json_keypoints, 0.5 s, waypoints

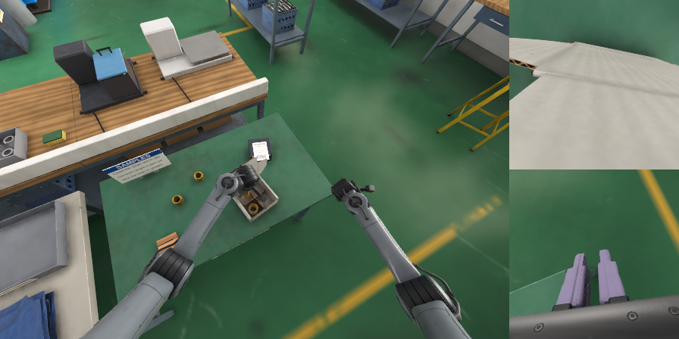R 510 -440 895, 14 -52 -84, -97 -24 -1, 16. L 529 46 932, 12 10 -99, 61 -79 0, 44. Base. Head 0 63. Camera 223 0 1745, 45 0 -89, 0 -100 0
{"right": {"points": [493.4, -377.4, 996.3, 527.5, -435.6, 895.4, 492.6, -444.2, 895.1]}, "left": {"points": [514.4, 34.3, 1050.6, 548.4, 20.5, 932.0, 509.4, 71.2, 932.2]}, "base": [0.0, 0.0, 0.000], "head": [0.000, 1.099]}

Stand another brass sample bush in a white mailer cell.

{"right": {"points": [493.5, -377.6, 996.5, 527.4, -435.3, 895.3, 492.5, -444.4, 895.2]}, "left": {"points": [515.3, 34.6, 996.1, 546.2, 24.9, 877.5, 513.3, 67.6, 877.7]}, "base": [-0.2, 0.5, 0.000], "head": [-0.001, 1.099]}
